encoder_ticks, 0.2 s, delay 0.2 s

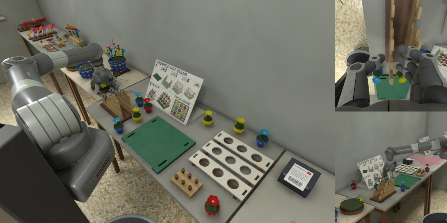R joints -64 89 -77 74 58 89 -6, 663 298 172, 4 -3 -100, 87 -49 5, 32, tips 0 -29 176, 30 26 178, 0 26 178, -30 26 178. Torso joints 928. Base. Camera -200 -419 856, 72 28 -63, 31 -95 -6
1322,3063,1174,2890,2709,3061,1978,32,0,-29,176,30,26,178,0,26,178,-30,26,178,928,0,0,2048

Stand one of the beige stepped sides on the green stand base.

1333,3113,1193,2864,2762,3020,2001,32,0,-28,176,30,27,178,0,27,178,-30,27,178,928,0,0,2048
